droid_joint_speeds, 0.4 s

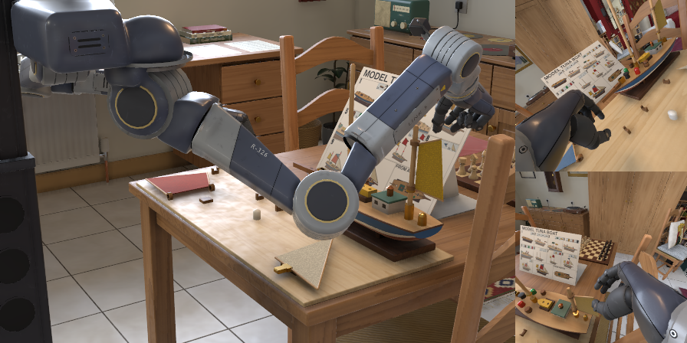R joints 47 66 -34 75 69 -84 17, 609 -293 294, 7 56 -83, 100 -3 6, 18, tips 15 30 124, 24 63 126, 6 63 125, -10 40 66, -22 39 60. L joints 82 72 -104 105 81 -25 -6, 504 236 117, 26 -27 -93, -85 39 -35, 11, tips 15 -29 125, 15 -65 126, 7 -44 74, -10 -40 66, -21 -40 59. Torso joints 522. Base. Camera -359 -1230 651, 50 81 -32, 85 -52 -1

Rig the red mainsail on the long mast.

[0.00, 0.00, 0.00, 0.00, 0.00, 0.00, 0.00, 0.81, 0.000, 0.000, 0.000, 0.000, 0.000, 0.000, 0.000, 0.000, 0.000, 0.000, 0.000, 0.000, 0.000, 0.000, 0.000, 0.10, -0.04, 0.03, 0.22, -1.00, -0.61, 1.13, 0.89, 0.000, 0.000, 0.000, 0.000, 0.000, 0.000, 0.000, 0.000, 0.000, 0.000, 0.000, 0.000, 0.000, 0.000, 0.000, 0.000, 0.000, 0.000, 0.000]
